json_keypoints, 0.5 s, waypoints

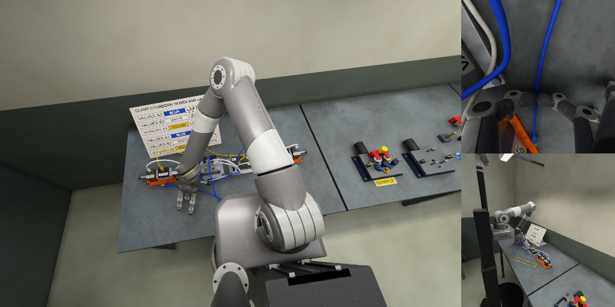R 331 320 7, 1 15 -99, -96 27 3, 0, tips 0 -15 158, 30 117 163, 0 7 161, -30 105 171. Base. Head -7 62. Camera 4 149 980, 47 -6 -88, -13 -99 0
{"arm": {"points": [329.3, 302.0, 125.1, 340.3, 317.8, 6.2, 321.1, 323.1, 6.8], "thumb": [0.0, -14.7, 157.9], "index": [30.3, 117.2, 163.0], "middle": [0.0, 7.1, 160.6], "ring": [-30.3, 104.7, 171.2]}, "base": [0.0, 0.0, 0.000], "head": [-0.128, 1.082]}

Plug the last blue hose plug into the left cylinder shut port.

{"arm": {"points": [315.1, 331.0, 211.3, 327.5, 346.7, 92.5, 308.2, 352.0, 92.9], "thumb": [0.0, -6.7, 153.9], "index": [30.3, 101.3, 173.4], "middle": [0.0, -4.9, 153.1], "ring": [-30.3, 96.1, 176.3]}, "head": [-0.130, 1.081]}
